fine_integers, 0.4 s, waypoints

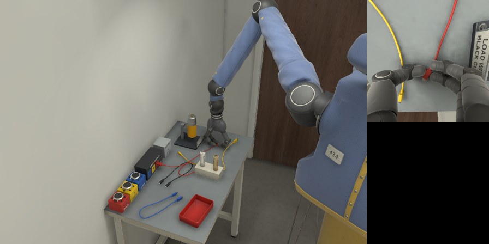R -17 -799 4, -2 6 -100, 32 -95 -6, 8, tips 0 -17 159, 15 12 158, -15 16 160. Base. Camera 1133 431 1243, -50 -67 -54, -79 61 -2
-1686,-79873,366,-30444,-4941,105,833,0,-1682,15869,1517,1231,15799,-1517,1572,16002,0,0,0

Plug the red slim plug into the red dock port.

-1637,-79898,348,-30439,-4934,93,1860,0,-2049,15887,1517,2270,16105,-1517,1837,16008,5,-5,-1
